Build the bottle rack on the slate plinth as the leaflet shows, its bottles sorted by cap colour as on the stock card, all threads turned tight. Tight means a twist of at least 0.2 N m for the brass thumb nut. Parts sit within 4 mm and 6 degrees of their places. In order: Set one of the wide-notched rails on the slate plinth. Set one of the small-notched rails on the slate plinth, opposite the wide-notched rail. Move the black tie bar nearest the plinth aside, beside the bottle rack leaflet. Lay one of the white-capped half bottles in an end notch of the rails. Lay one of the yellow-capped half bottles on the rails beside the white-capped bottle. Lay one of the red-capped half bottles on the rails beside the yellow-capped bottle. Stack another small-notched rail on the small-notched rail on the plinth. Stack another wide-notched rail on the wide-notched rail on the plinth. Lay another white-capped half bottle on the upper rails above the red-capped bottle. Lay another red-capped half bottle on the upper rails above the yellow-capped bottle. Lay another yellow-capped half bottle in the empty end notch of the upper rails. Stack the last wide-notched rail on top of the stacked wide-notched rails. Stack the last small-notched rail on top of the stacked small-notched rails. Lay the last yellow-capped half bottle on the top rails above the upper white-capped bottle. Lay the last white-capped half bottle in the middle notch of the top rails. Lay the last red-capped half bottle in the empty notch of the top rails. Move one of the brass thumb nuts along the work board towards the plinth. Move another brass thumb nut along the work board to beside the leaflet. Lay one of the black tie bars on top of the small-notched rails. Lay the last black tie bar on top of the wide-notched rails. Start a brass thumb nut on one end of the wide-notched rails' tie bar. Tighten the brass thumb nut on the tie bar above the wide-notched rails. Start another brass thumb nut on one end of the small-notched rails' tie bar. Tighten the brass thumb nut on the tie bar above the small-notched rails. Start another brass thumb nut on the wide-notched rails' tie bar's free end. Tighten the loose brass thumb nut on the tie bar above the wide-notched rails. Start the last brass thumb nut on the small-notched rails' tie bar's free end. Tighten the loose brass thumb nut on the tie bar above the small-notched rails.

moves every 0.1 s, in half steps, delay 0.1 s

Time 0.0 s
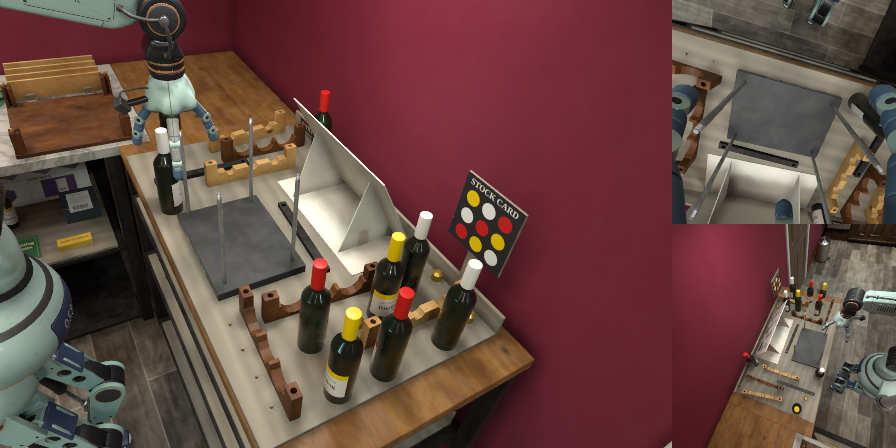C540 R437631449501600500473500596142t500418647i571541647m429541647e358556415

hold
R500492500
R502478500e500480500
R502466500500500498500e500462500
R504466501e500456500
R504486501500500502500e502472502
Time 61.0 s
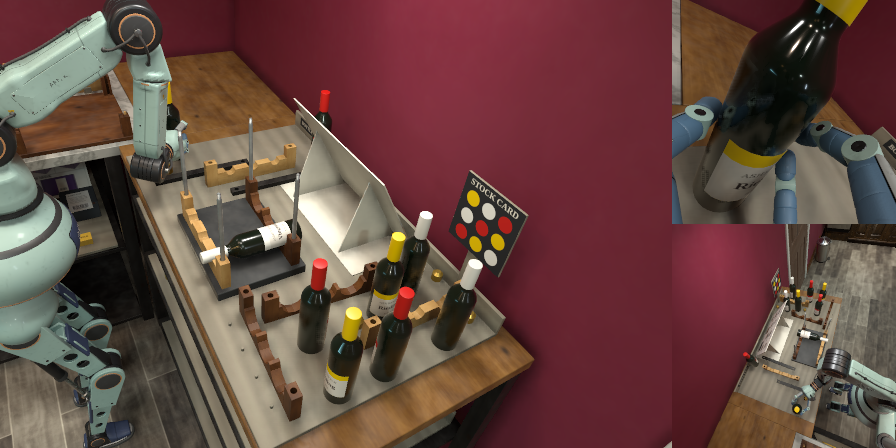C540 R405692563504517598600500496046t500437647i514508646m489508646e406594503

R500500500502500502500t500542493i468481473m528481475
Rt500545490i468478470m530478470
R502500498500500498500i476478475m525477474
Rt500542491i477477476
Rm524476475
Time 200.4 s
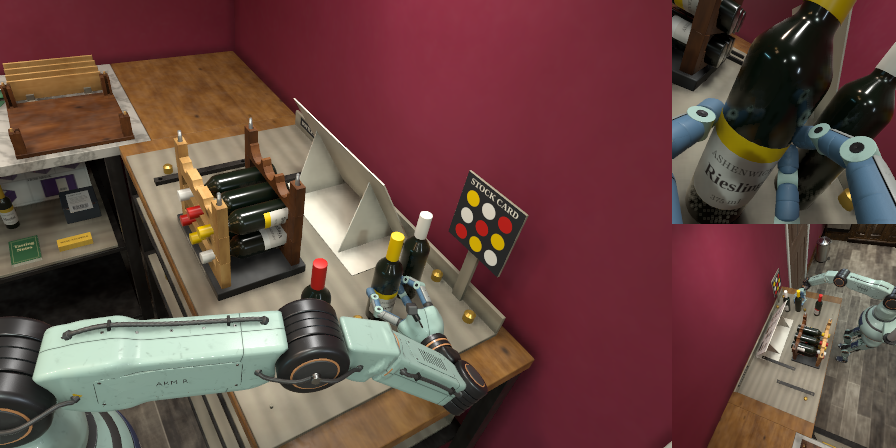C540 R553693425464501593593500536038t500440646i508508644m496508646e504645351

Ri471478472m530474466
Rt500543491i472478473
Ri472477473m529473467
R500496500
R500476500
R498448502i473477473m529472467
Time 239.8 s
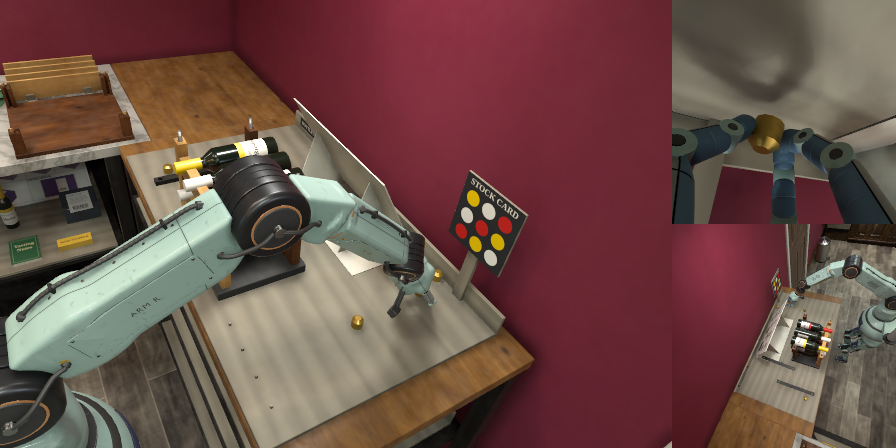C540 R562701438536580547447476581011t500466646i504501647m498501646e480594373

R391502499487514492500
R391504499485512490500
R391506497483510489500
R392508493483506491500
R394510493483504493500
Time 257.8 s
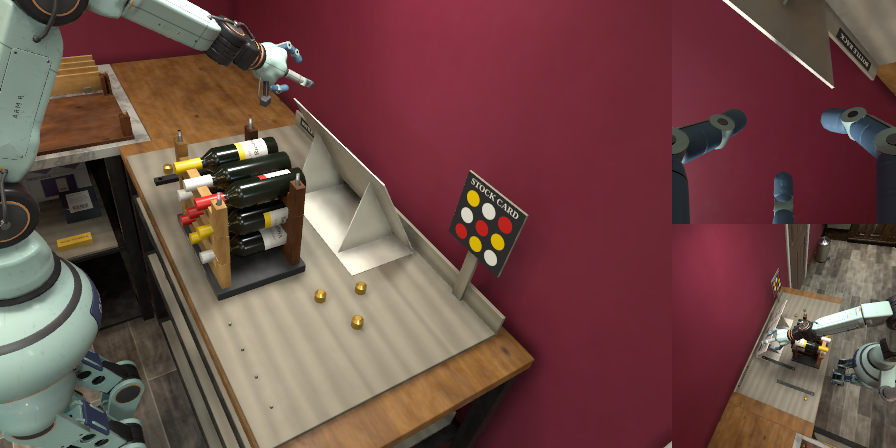C540 R487628540558552563427498568070t500457647i537521647m463521647e397559442

B500514500
B500511500
B500508500
B500505500
hold
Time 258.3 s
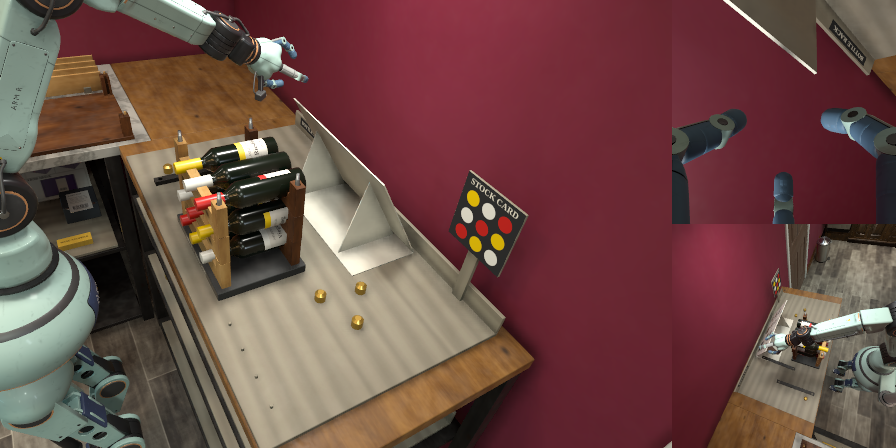C540 R485628544558552563427498568070t500457647i537521647m463521647e394559447

hold
R498504500498500500500
R481522505490504500500
R462544512480508501500
R445562515473512504500
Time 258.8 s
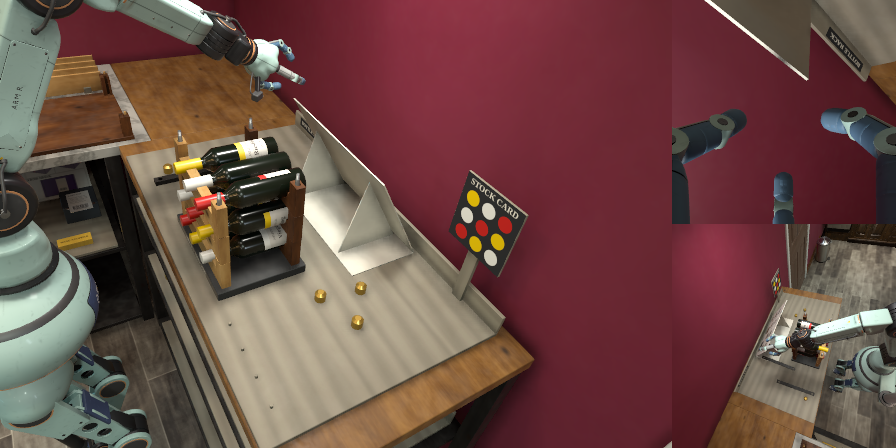C540 R481633544560556558429503570070t500457647i537521647m463521647e393559449

R437574514470514507500
R433580511469514513500
R433578511472516520500
R430578509475516526500
R430578507477514531500
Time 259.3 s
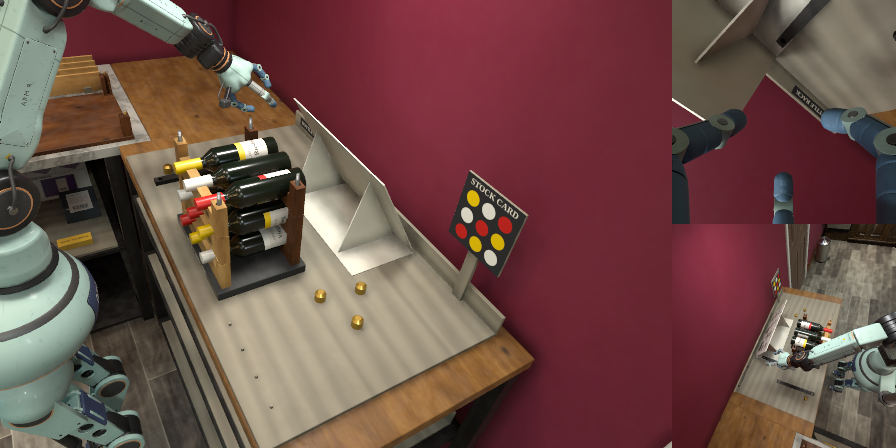C540 R464654547557576532438513577070t500457647i537521647m463521647e392564460

R428576506480514535500
R428572506482514537500
R426568506483512540500
R426568506485512542500
R424568506487512542500
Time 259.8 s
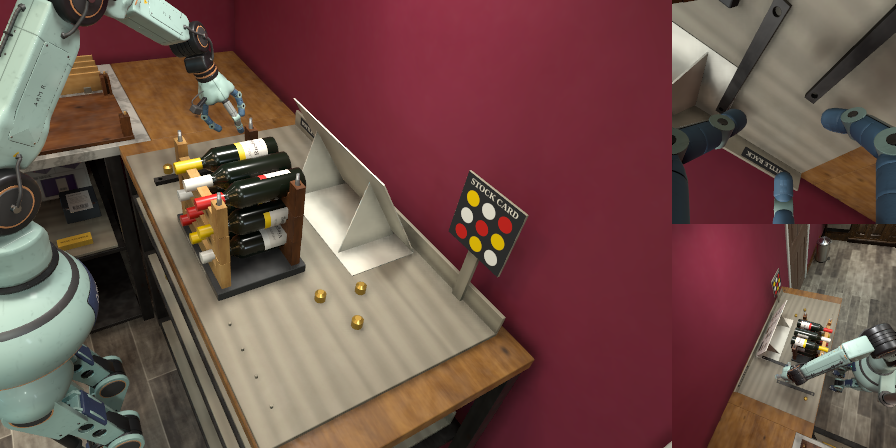C540 R443674547530595512444507583070t500457647i537521647m463521647e393571471

R422566505487510542500
R425562502488508536500
R433560501491506531500
R458556499495504519500
R482550499
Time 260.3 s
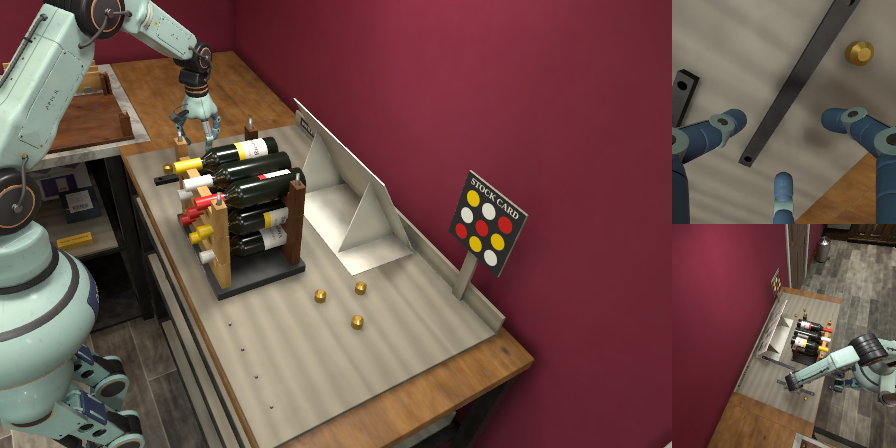C540 R424691547501600501449500586070t500457647i537521647m463521647e395580480

R496530499500500502500
R500510500
hold
hold
R500518500t500505500i495498500m505498500
R500538500
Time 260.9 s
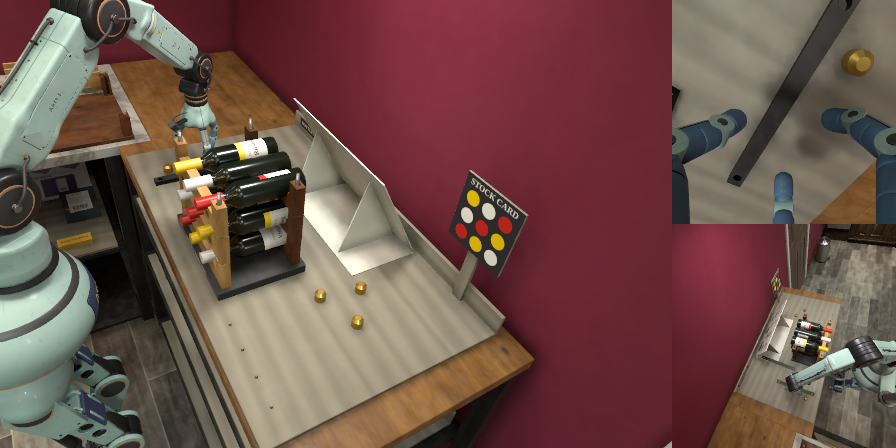C540 R424695547500600501449500586070t500457647i537521647m463521647e396582482

R500548502498500500500t500505500i495497500m505497500
R500548502t500505500i495497500m505497500
R500542500t500505500i495497500m505497500
R500536500t500505500i495497500m505497500
R500530500t500505500i495497500m505497500
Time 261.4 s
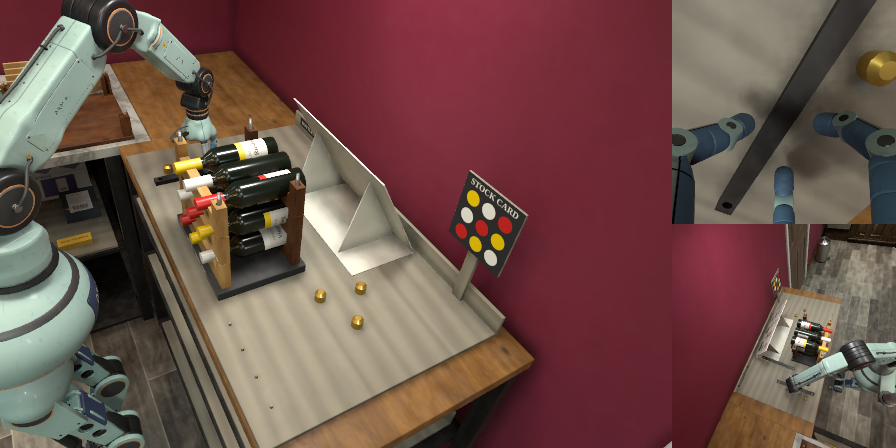C540 R423707547500600500449501586052t500466647i529517647m471517647e398589486

R500522500t500505500i495497500m505497500
R500512500t500505500i495497500m505497500
Rt500505500i495497500m505497500
Rt500505500i495497500m505497500
Rt500505500i495497500m506497500
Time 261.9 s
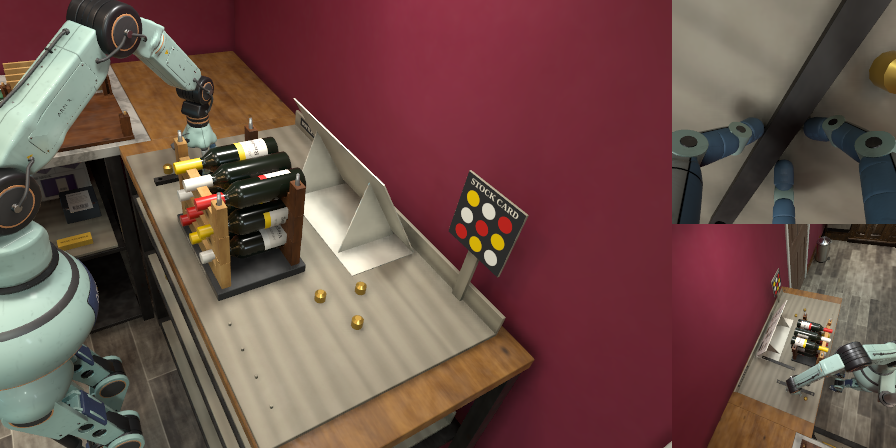C540 R423711548501600500449500586034t500475647i522512647m478513647e399590487

Rt500505500i495497500m506497500
Rt500500499i499499499m506497499
Rt500500499m506496499
Rm506496499
Rt500507498i492495497m507495497
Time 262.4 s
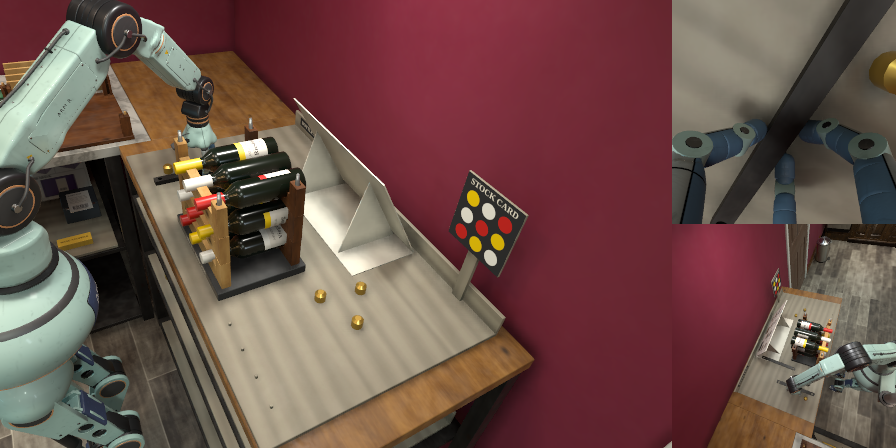C540 R423711548501600500449500586028t500475647i519511646m484510647e399590487

Rt500520491i477487487m521487486
Rt500531483i466480475m532480473
Rt500534479i471479474m530478471
Rt500534480i475480476m526479474
Rt500533481
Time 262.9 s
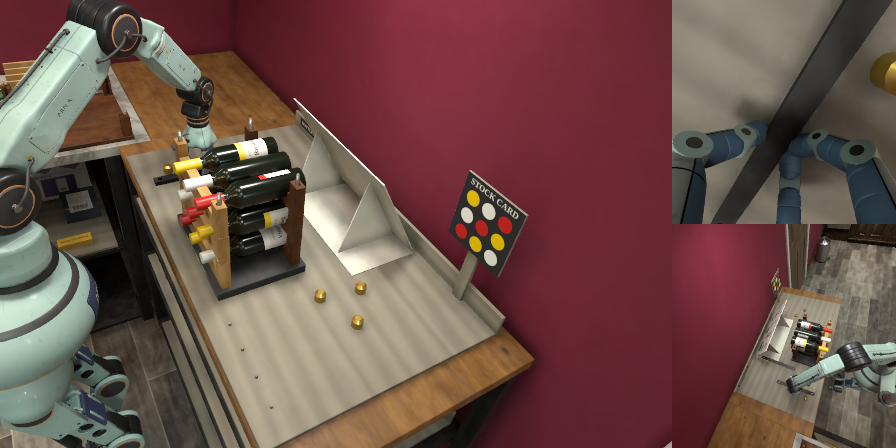C540 R423711547500600500449500586013t500477646i506509642m496509642e399590487

hold
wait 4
R500472500
R500442498
R506418487500504500500
R512406476498508498500
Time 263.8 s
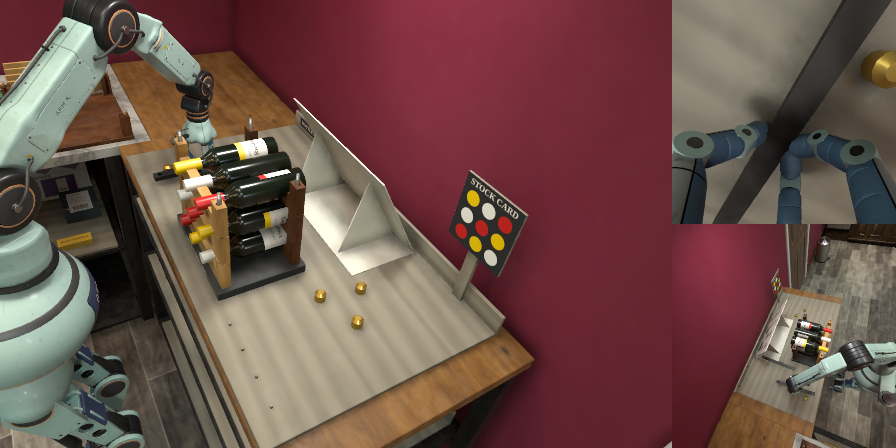C540 R424700547501600500450500587013t500478646i506509642m496509642e397584483

R516398466499510496500
R517394460499512496500
R519394457501516494500
R519398457504518490500
R520398453506522489500
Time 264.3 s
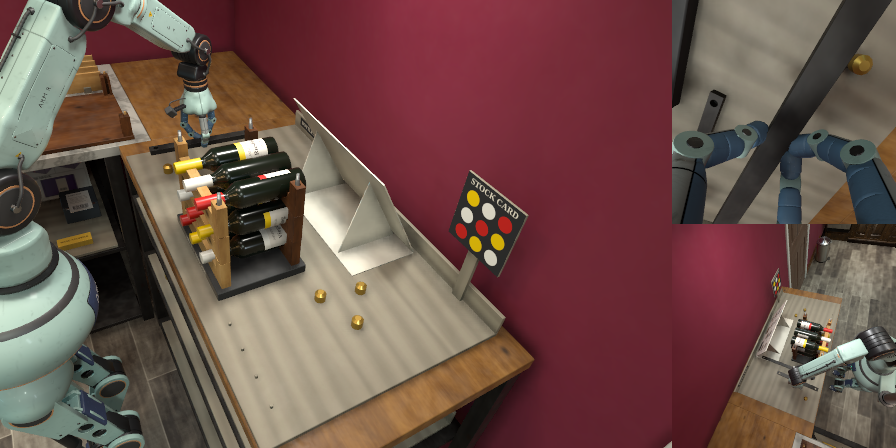C540 R429672536507600501462501592013t500478646i506509642m496509642e392568466

R518400450508524489500
R519400446508526489500
R520404442510528491500
R523410433510534491500
R522420427509540493500
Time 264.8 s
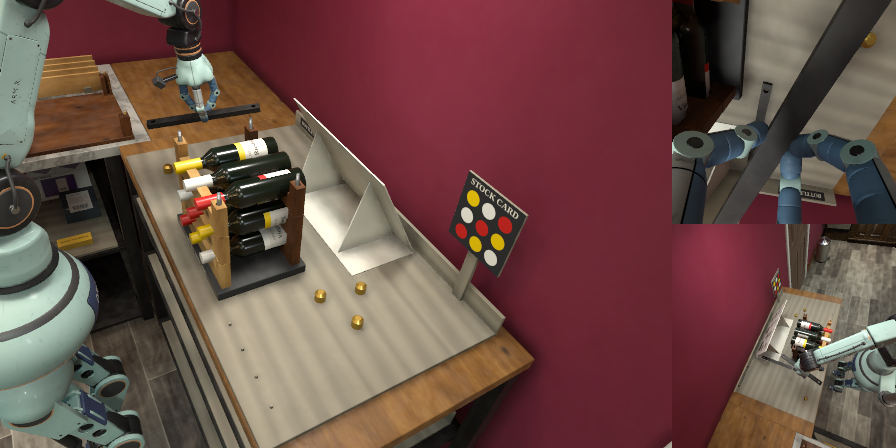C540 R434648523516598507483495599013t500478646i506509642m496509642e384555445

R522434417508548499500
R519452410507554505500
R519468408504556511500
R517478412502554512500
R515486411500554514500
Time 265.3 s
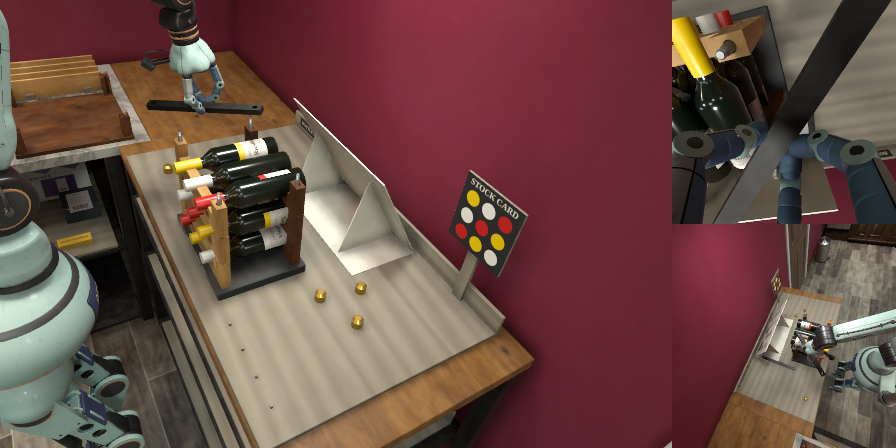C540 R441634497515599506535489593013t500478646i506509642m496509642e376550429

R513490409500556514500
R514496407500556514500
R514498407497556516500
R514498407495554515500
R513502409494548513500
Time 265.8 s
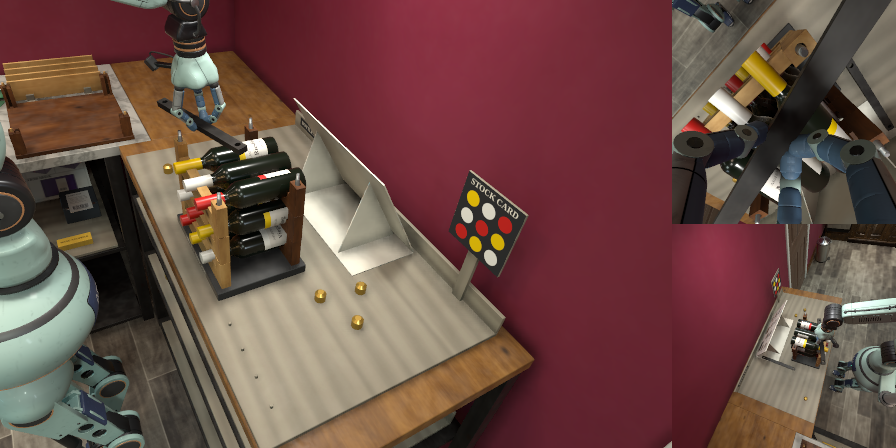C540 R444632474504600501575497566013t500478646i506509642m496509642e373549423

R509514435494532509500
R506524464495518505500
R502518486
R501506496
hold
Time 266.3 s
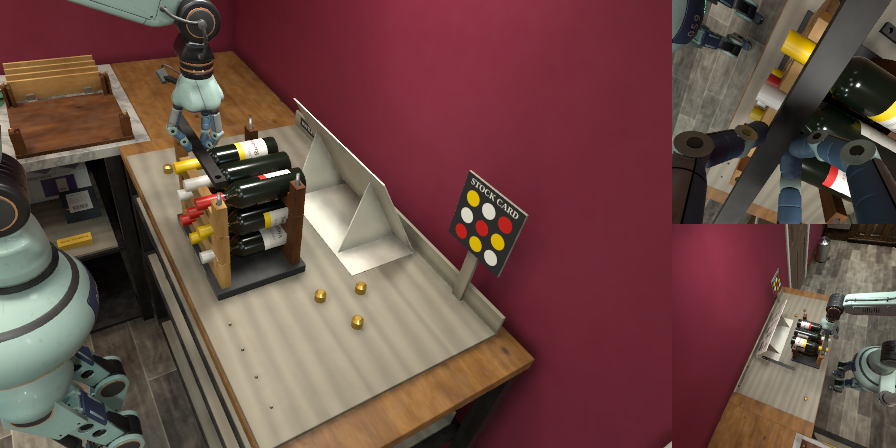C540 R445636462497600498587503549013t500478646i506509642m496509642e373549423

hold
R500514502
R499528504500500502500
R500526502
R500516500
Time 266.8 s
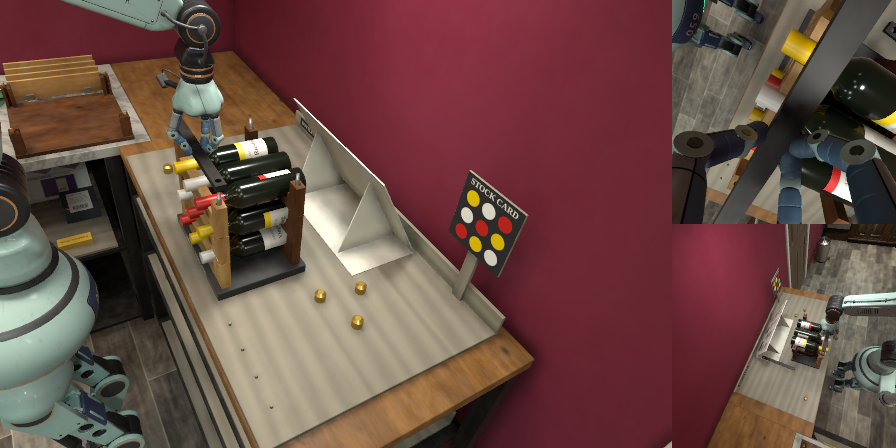C540 R445640462497600498587504549013t500478646i506509642m496509642e375550424

R500512500
R500512500
R500512500
R500514500
R500518500
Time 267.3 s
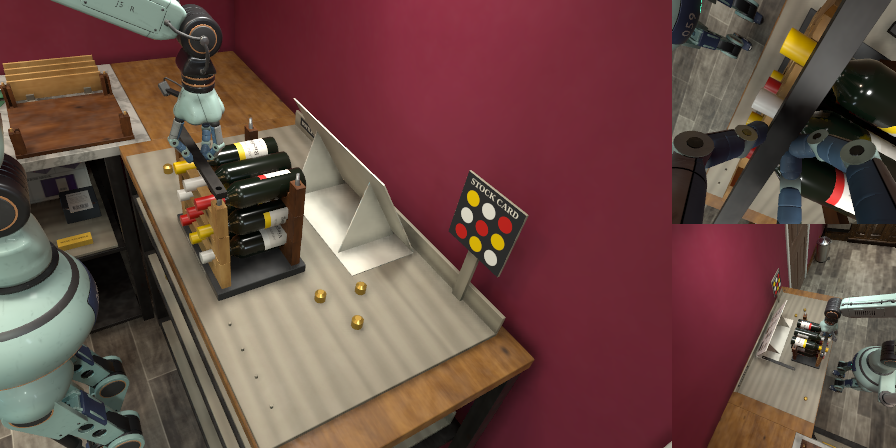C540 R445643462497600498587504549013t500478646i506509642m496509642e376550425

R500522500
R500520500
R500516500
hold
hold
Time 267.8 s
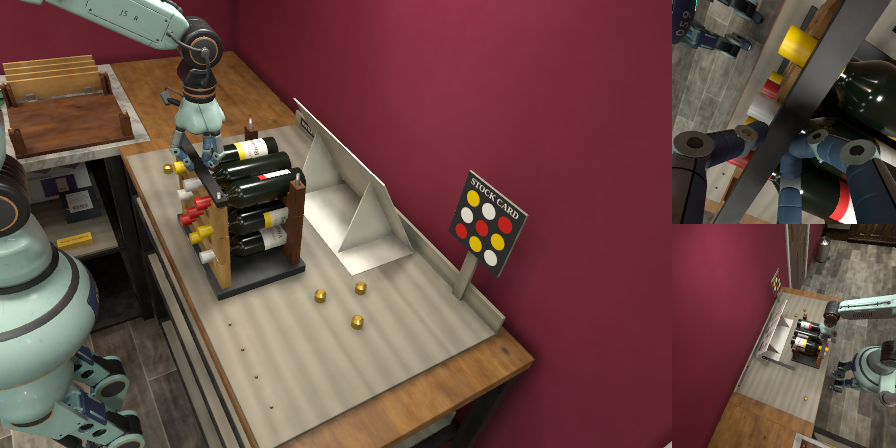C540 R445648462497600498587504549013t500478646i506509642m496509642e377550426

R500502500
hold
R500500500t500525487i480484483m521484482
Rt500509496i493494495m508494495
R500498500t500499500i501500500m499500500
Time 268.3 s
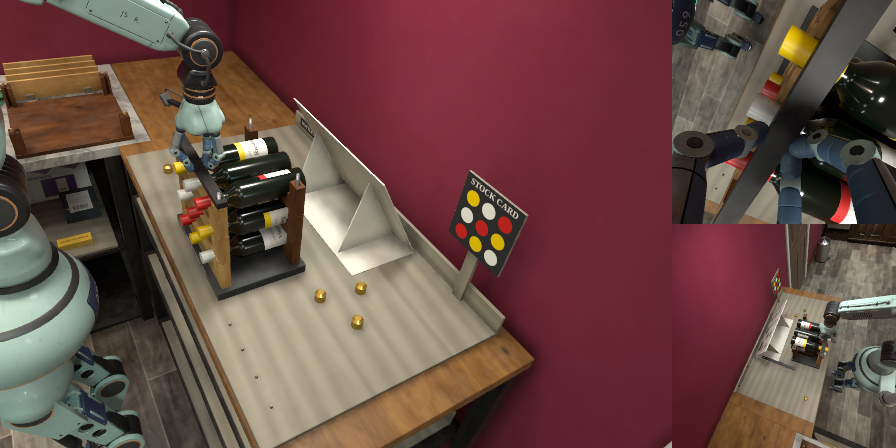C540 R445648462497600498587504549015t500477646i506510642m495510643e377550426

R500496500t500497500i502501500m498501500
R500496500t500496500i504502500m496502500
R500494500t500483500i519508503m479509503
R500490500t500478500i525510504m473511503
R500476500t500487500i522509503m476508502
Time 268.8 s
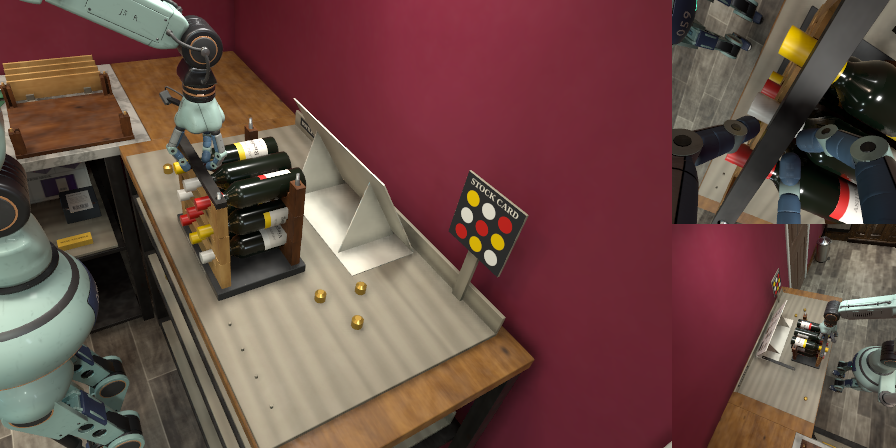C540 R445647462497600498587504549048t500460647i523516645m478517646e377550425

R504460503t500497500i514505502m486504501
R508446513502496498500
R515442529503488496500
R531458558503474492500i502500500m498500500
R545480583504460488500
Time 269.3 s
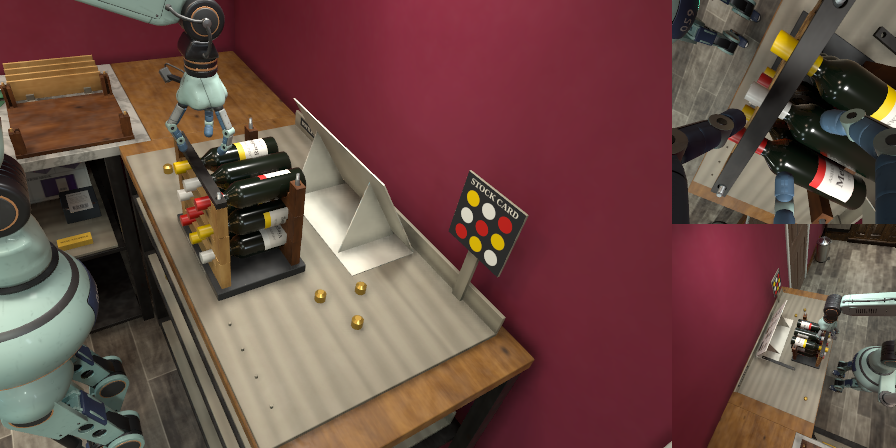C540 R450634471501600500579499561069t500457647i537521647m463521646e377550426

R551494594502452486500
R551498594502448486500
R548502591502446488500
R546504589500446488500
R544508587498446488500
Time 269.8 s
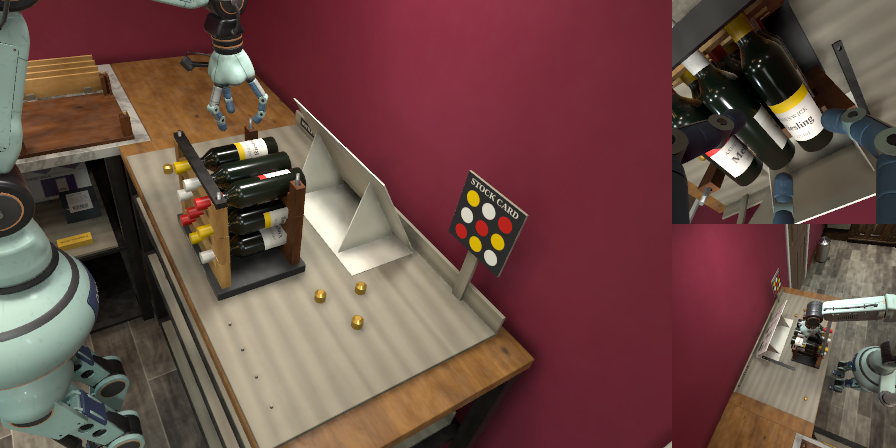C540 R464634496512599503541493591070t500457647i537521647m463521646e390555438

R543514584496446489500
R541522582493446491500
R537532581493446493500
R527548582490446496500
R517562578490450500500
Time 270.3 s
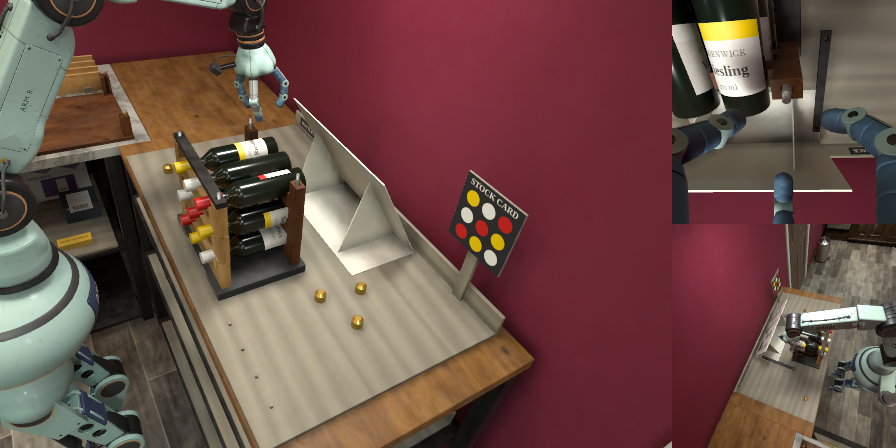C540 R472641516516599502496499600070t500457647i537521647m463521646e402565454

R504576572491456505500
R493588564492462509500
R487594553494470513500
R488598545496476513500
R495602540498480512500
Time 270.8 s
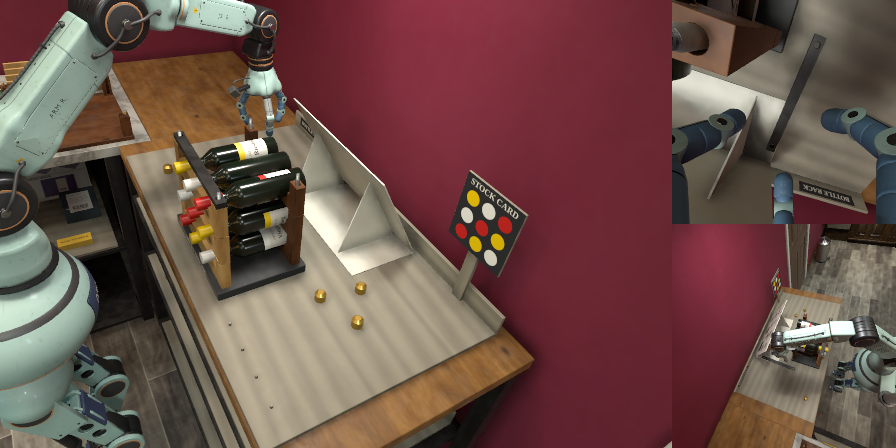C540 R470667534505600498461504592070t500457647i537521647m463521646e411581470

R501604533500484510500
R506604523503488507500
R510598516503490505500
R509580508
R504562503502498500500
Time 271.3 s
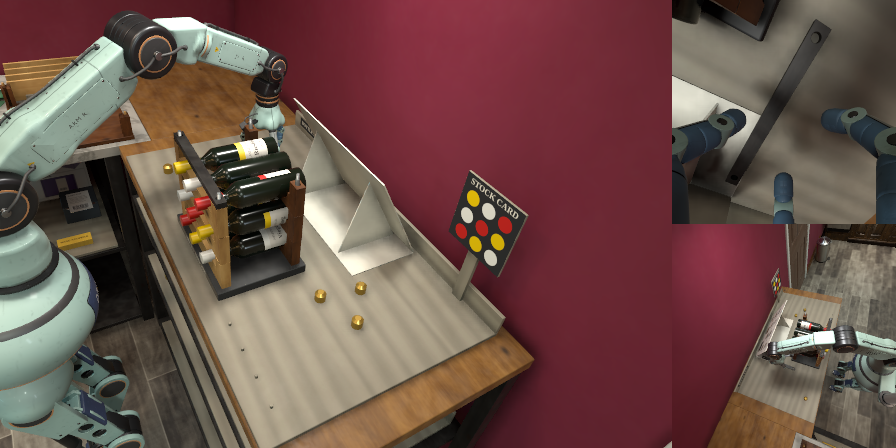C540 R472691538500600499453501588070t500457647i537521647m463521646e419596478

R500534500
hold
hold
hold
R502518500t500505500i495498500m504498500
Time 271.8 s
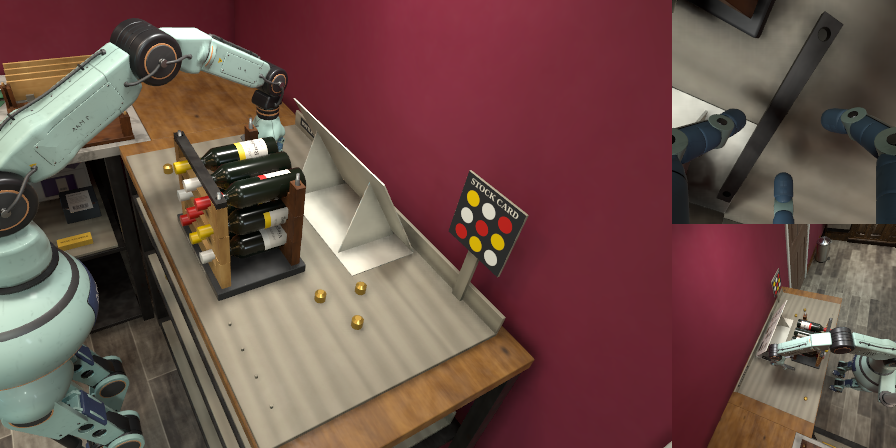C540 R472695539500600500453500588070t500457647i537521647m463521646e419598478

R502536500
R500546500t500505500i495498500m504498500
R500546500t500505500i495497500m504498500
R500544500t500505500i496497500m504498500
R502538500t500505500i496497500m504498500
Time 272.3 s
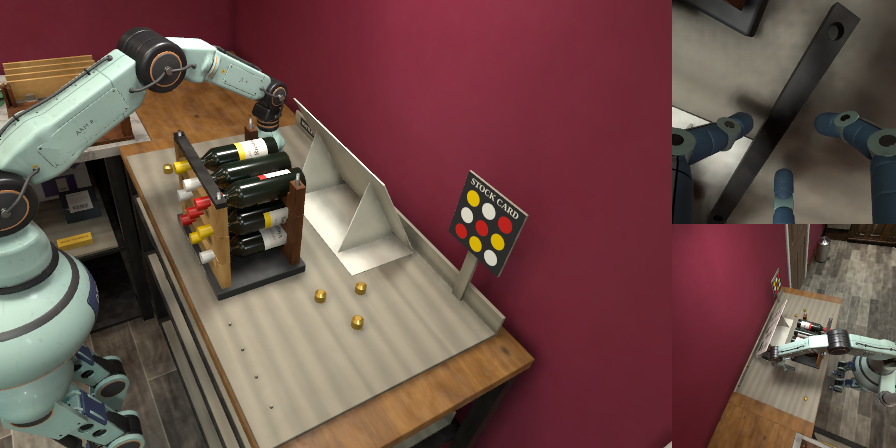C540 R472706538500600500453500588055t500465647i530518647m468518646e421603480

R500530500t500505500i495497500m504498500
R500522500t500505500i495497500m504498500
Rt500505500i495497500m504498500
R500502500t500505500i495497500m504498500
Rt500505500i495497500m504498500
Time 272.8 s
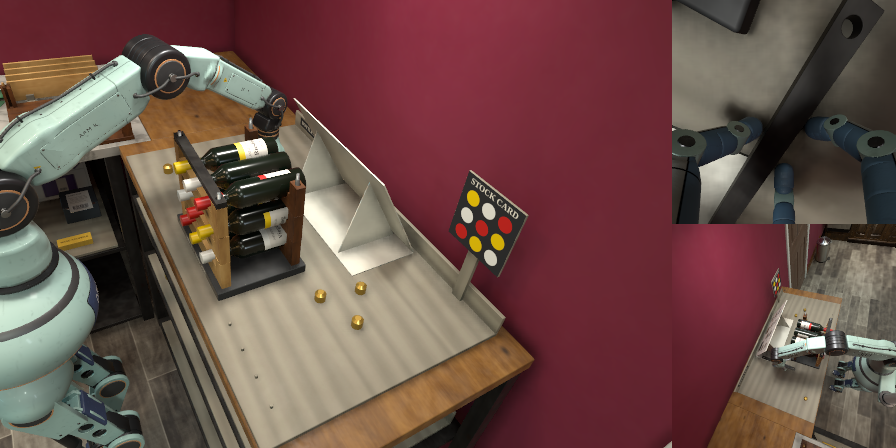C540 R472711539500600500453500588040t500473647i523513647m474515646e422606481

Rt500505500i495497500m504498500
Rt500505500i495497500m504498500
Rt500500499i495497500m504498500
Rt500499499i494496499m504497500
Ri494496499m504497500
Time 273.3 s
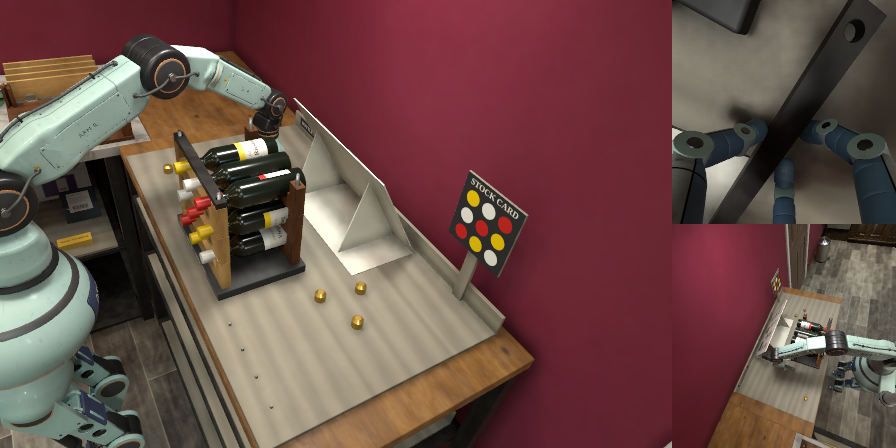C540 R472711538500600500453500588030t500475646i517511647m480512646e422606481

Ri499499499m504497500
Rt500500501m504497500
Rm504497500
Rm505497500
Rt500501499m505497499
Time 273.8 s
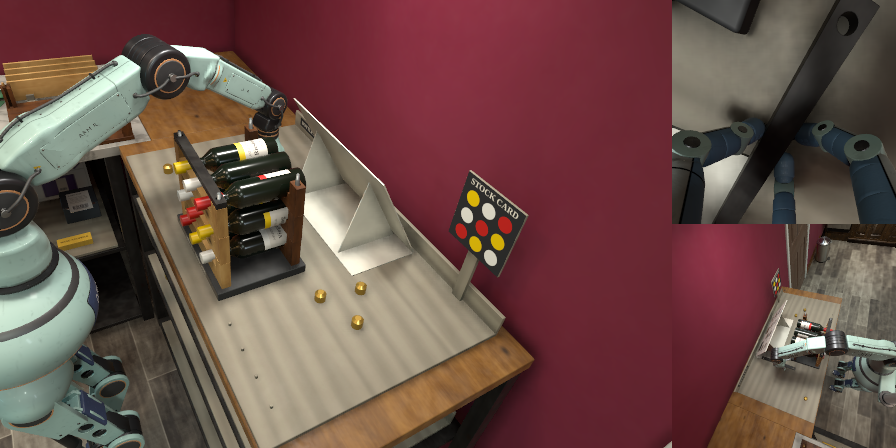C540 R472711539500600500453500588026t500473648i516510646m484509647e422606481

Rm506496499
Rt500501499m506496499
Rm501499499
Rt500515494i485491492m514491490
Rt500527487i472483480m527483478
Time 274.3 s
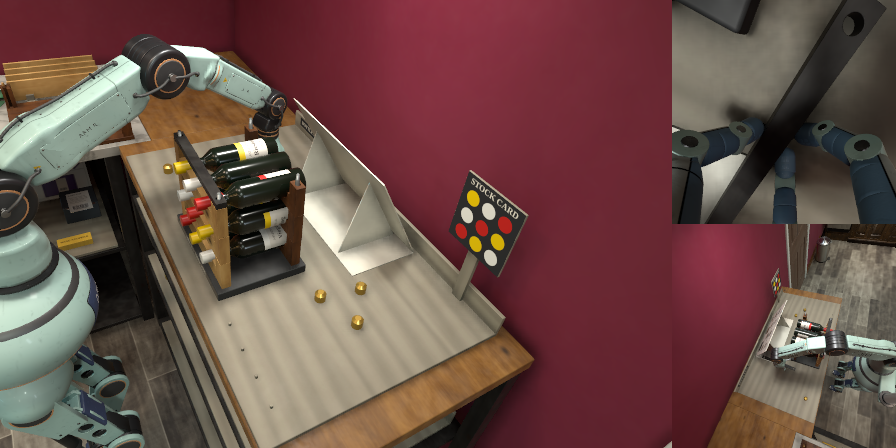C540 R472711538500600500453500588020t500474646i513509645m490508646e422606481

Rt500534480i466479470m533478467
Rt500534480i475481477m526478474
Ri473482474
hold
R500496500m524478475
R500474500
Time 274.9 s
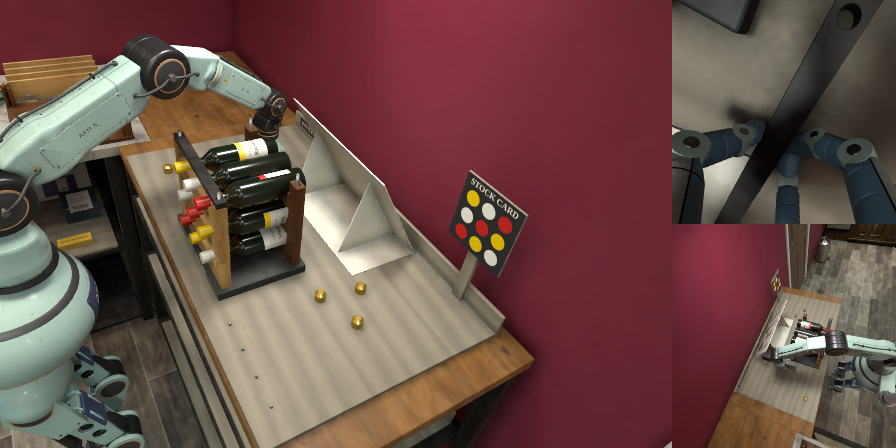C540 R472711539500600500453500588012t500475646i506507642m496507643e422606481

R498446502500498500500
R486422512502494498500i474482475m523477476
R474408522502492498500
R469400527505492497500
R469400529507492495500
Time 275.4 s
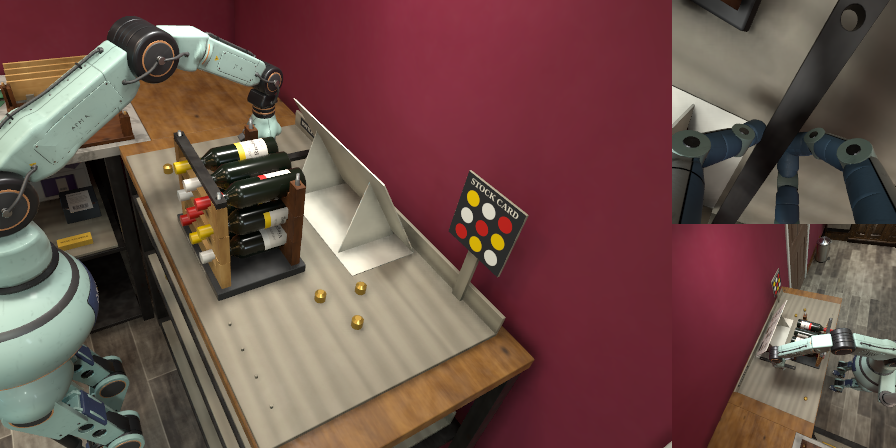C540 R468690543502600502448499586012t500475646i506506642m496507643e416594478

R471396528510494491500i474481474m522476476
R476392522510500489500
R481388515512506488500m522475477
R486390510514512488500
R492390499514520490500
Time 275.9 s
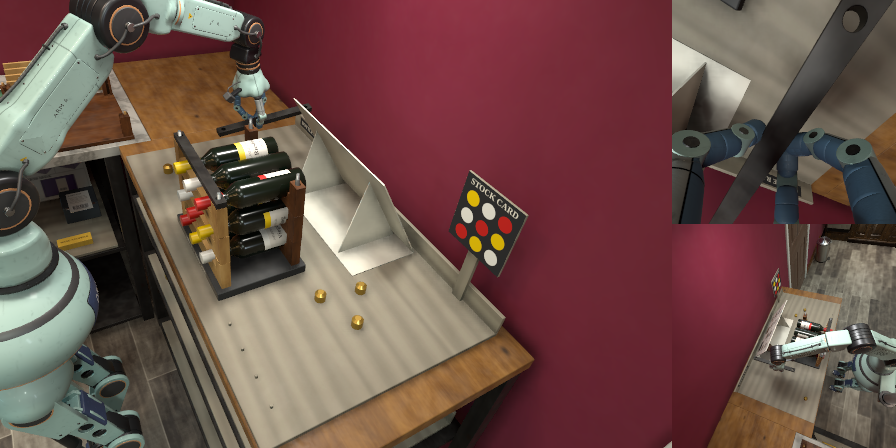C540 R462661548512598513450495586011t500475646i505506642m495506643e405578471

R498394486513528492500t500533481i474482475m529480471
R508410467512540498500
R515434448508550503500
R518454438505556507500
R521468437502556511500
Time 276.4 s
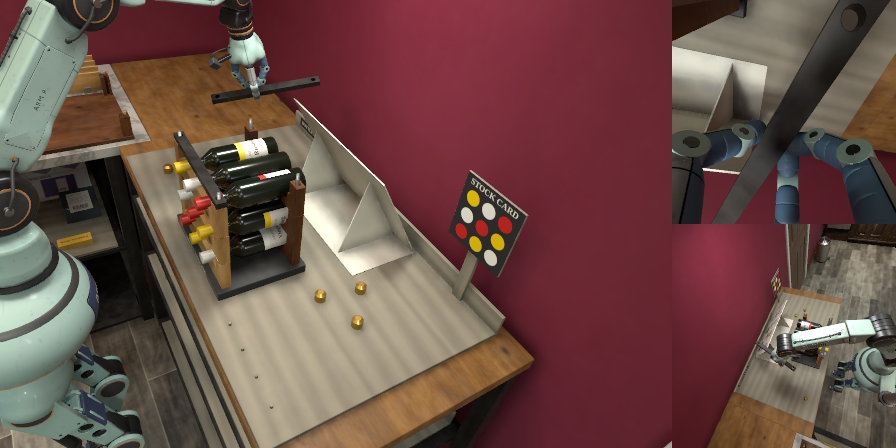C540 R465638536519597515493486599011t500475646i506506642m496507643e399567460

R521478435500556512500
R521484435498554512500
R522486431498556512500
R522490431498556512500
R522492429496554512500
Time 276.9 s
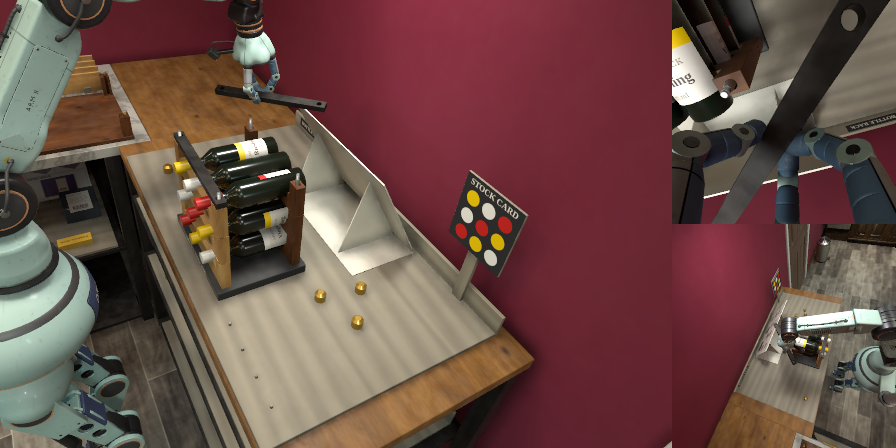C540 R470635520514599507539488591011t500475646i506506642m496507643e401564453

R522494427496554513500
R522494427496554513500
R523494423496556512500
R524494417494554511500
R524496417494546511500
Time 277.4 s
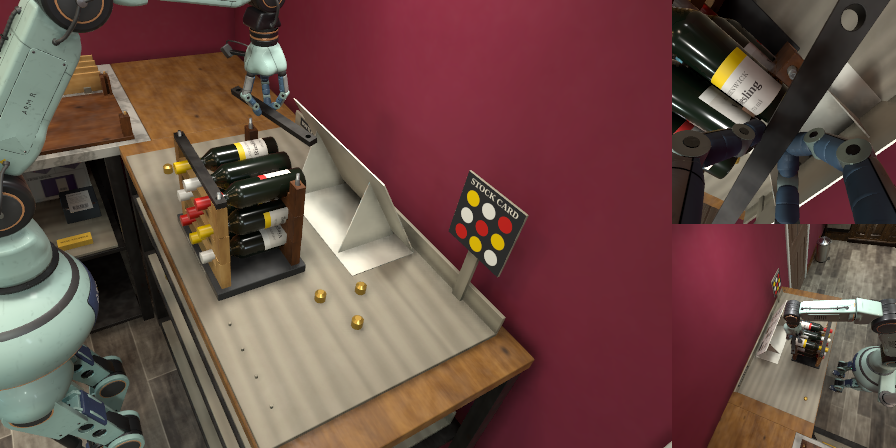C540 R476633499504600499580498560011t500475646i506506642m496507643e404564447

R520510441495532507500
R512522467495516503500
R504518488
hold
R500500500500500500500m528478471
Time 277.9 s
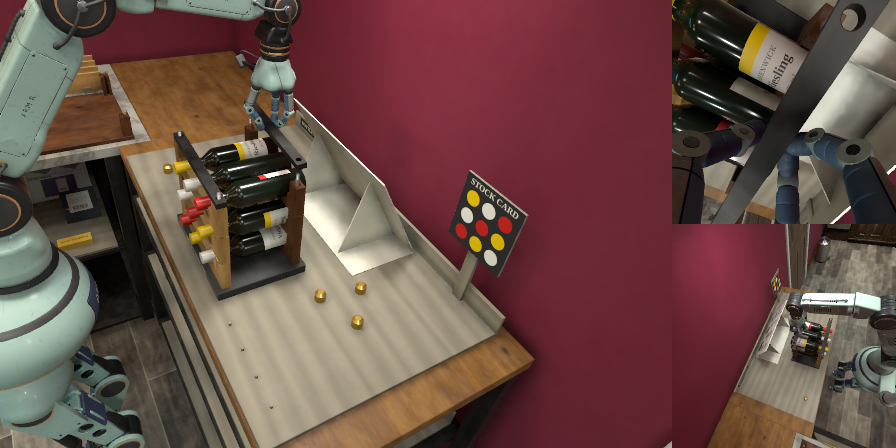C540 R479636490500600496588502547011t500475646i506506642m496507643e406564445

hold
R500500500498500502500
R500508500495500505500
R500518502492498511500
R502522502490498511500
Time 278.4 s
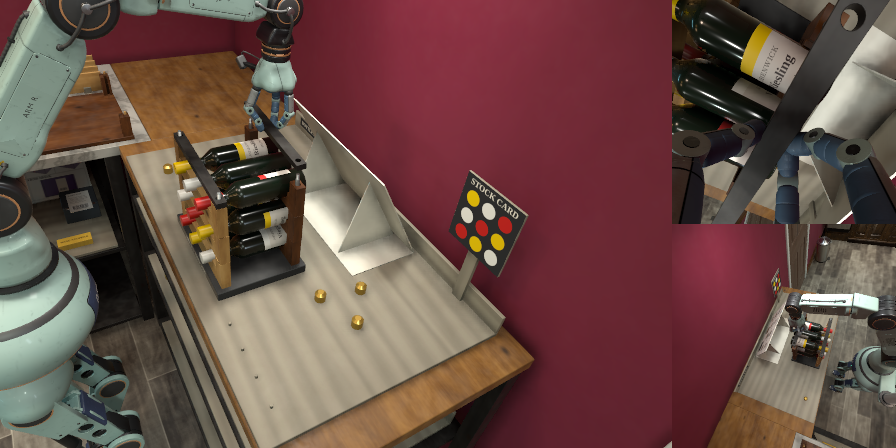C540 R479639489494599492588509547011t500475646i506506642m496507643e409566447

R502520500493500507500
R500516500
R498514500
R500512500
R500510500
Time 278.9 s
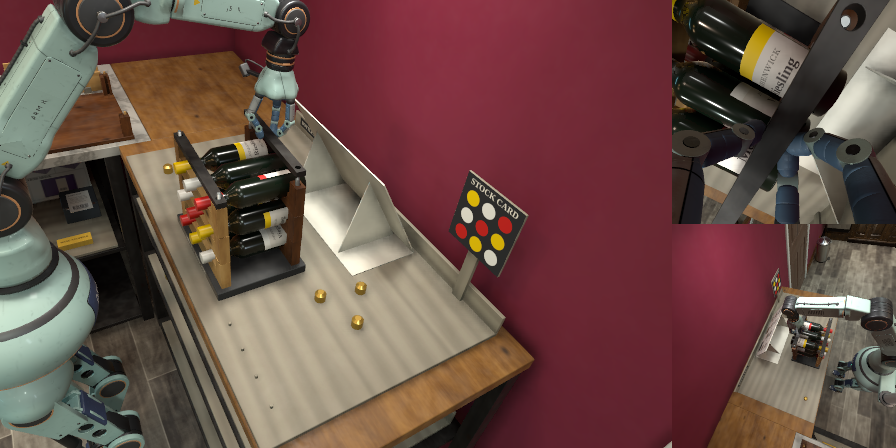C540 R479642489492599490588512547011t500475646i506506642m496507643e412568449

R500512500
R500514500
R500518500
R500522500
R500520500
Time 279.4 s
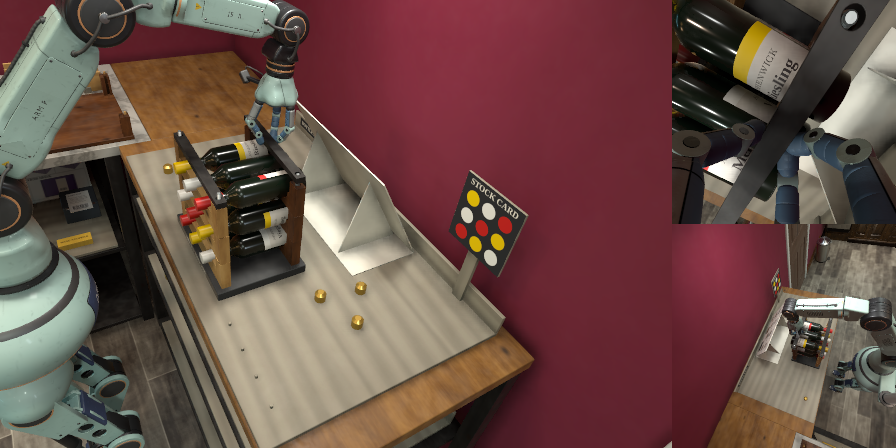C540 R479647490492599490588512547011t500475646i506506642m496507643e412569449

R500516500
R500510500
hold
Rm527477471
hold
Rt500526487i479486482m522483480
R500498500t500509497i492495495m508493495
